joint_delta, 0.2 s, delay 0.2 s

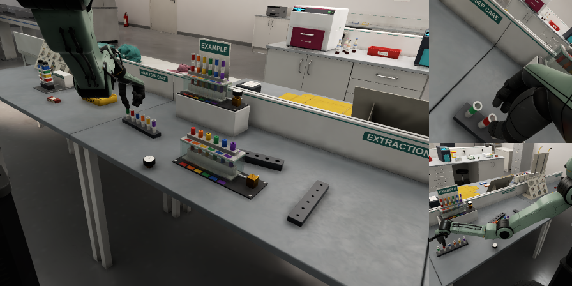R joints -61 44 52 -29 -72 52, 514 615 103, 0 0 -100, 98 21 0, 26, tips 19 33 149, 31 78 150, 9 78 150, -13 49 80. Torso joints 705. Base. Camera -93 -591 587, 61 65 -45, 75 -66 5

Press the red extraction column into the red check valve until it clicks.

R500500488499507504501t500501500m500500500r500500500 B500500500
